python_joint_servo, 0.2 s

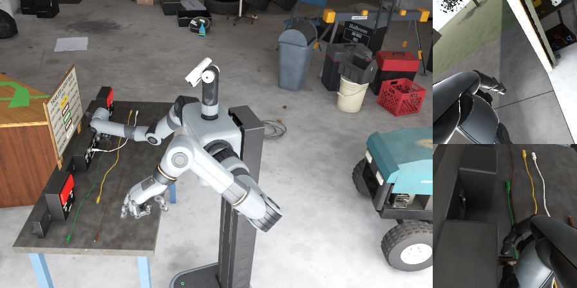R joints 20 31 33 57 -6 -81 109, 452 -709 924, 43 2 -90, -68 -66 -33, 3, tips 12 33 106, 25 60 110, 6 45 63, -14 42 57. L joints -21 89 67 116 98 -98 22, 402 454 1425, 0 0 -100, -100 0 0, 71, tips 17 13 122, 29 -105 124, 6 -44 75, -13 -40 67. Torso joints 803. Base. Camera 518 1302 2251, -30 -77 -57, -94 34 3
right.servo_j([0.345, 0.539, 0.574, 0.997, -0.108, -1.417, 1.897])
right.gripper.move(0.003)
right.move_thumb(0.012, 0.033, 0.106)
right.move_index(0.025, 0.060, 0.110)
right.move_middle(0.006, 0.045, 0.063)
right.move_ring(-0.014, 0.042, 0.057)
left.servo_j([-0.366, 1.558, 1.177, 2.021, 1.718, -1.706, 0.382])
left.gripper.move(0.071)
left.move_thumb(0.017, 0.013, 0.122)
left.move_index(0.029, -0.105, 0.124)
left.move_middle(0.006, -0.044, 0.075)
left.move_ring(-0.013, -0.040, 0.067)
torso.move(0.803)
base.move(0.000, 0.000, 0.000)

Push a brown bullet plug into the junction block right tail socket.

right.servo_j([0.289, 0.515, 0.606, 1.126, -0.090, -1.445, 1.836])
right.gripper.move(0.007)
right.move_thumb(0.015, 0.031, 0.107)
right.move_index(0.025, 0.062, 0.109)
right.move_middle(0.006, 0.043, 0.070)
right.move_ring(-0.014, 0.042, 0.061)
left.servo_j([-0.366, 1.554, 1.180, 2.022, 1.718, -1.708, 0.381])
left.move_index(0.029, -0.105, 0.123)
base.move(0.000, 0.000, -0.001)
